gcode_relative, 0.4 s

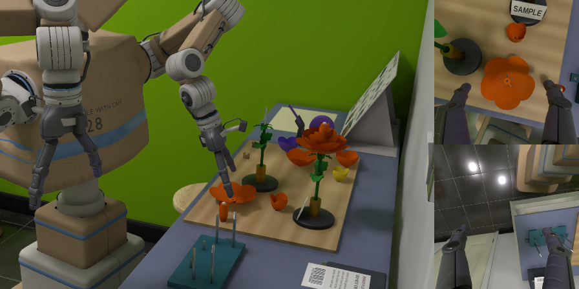R 332 -364 235, 0 0 -100, 0 100 0, 126, tips 0 -74 146, 0 74 147. L 390 127 73, 34 17 -92, 44 -90 0, 126, tips 0 75 146, 0 -74 147. Base. Camera 963 -981 651, -45 81 -36, 87 50 4

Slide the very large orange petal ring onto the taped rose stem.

T2 G91 G1 X-0.2 Y-0.5 Z-3.4
